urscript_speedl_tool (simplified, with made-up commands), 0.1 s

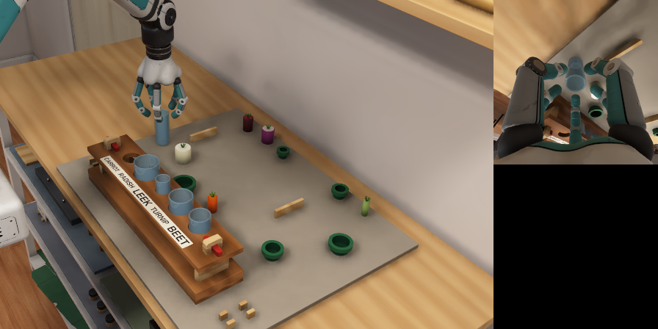R -183 768 1312, 0 100 0, 56 0 -83, 53, tips 0 -35 146, 34 -11 146, 21 28 147, -20 27 147, -33 -11 147. Base. Camera 1729, 2 58 82, 100 -4 0

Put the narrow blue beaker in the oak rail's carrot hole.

speedl(in_tool([-0.002, -0.001, 0.021, 0.00, 0.00, 0.00]), a=5)
rq_move(184)
set_thumb([0.000, 0.014, 0.000])
set_index([-0.012, 0.003, 0.000])
set_middle([-0.019, -0.016, 0.001])
set_ring([0.009, -0.015, 0.000])
set_little([0.015, 0.005, 0.000])
set_base([0.000, 0.000, 0.00])
